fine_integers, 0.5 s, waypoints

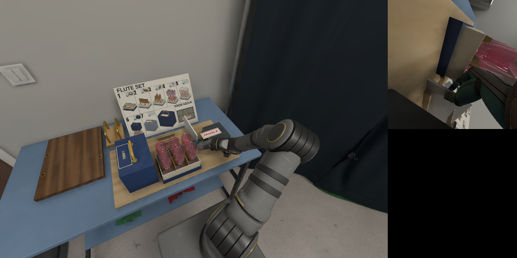R 491 -117 886, 91 -1 -42, 1 100 -1, 0, tips 13 33 104, 14 46 105, 5 37 56. Base. Camera 13 123 1512, 64 -30 -71, -42 -91 0
49137,-11657,88572,59,20096,-114,0,1269,3285,10373,1363,4615,10481,516,3671,5554,0,0,0

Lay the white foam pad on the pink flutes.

49137,-11657,90572,62,20035,-152,0,1481,5036,9559,1738,2793,9628,518,3776,5244,30,-48,2
